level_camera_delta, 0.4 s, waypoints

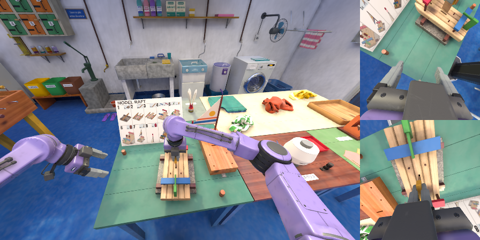R -21 516 337, 0 100 0, -100 0 1, 10. L -327 472 275, 48 85 24, 46 0 -89, 85. Base. Head -2 39. Camera 657, 0 64 77, 100 0 0

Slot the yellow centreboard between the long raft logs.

R500506499500499500490 L499500499500501500500 B500500500
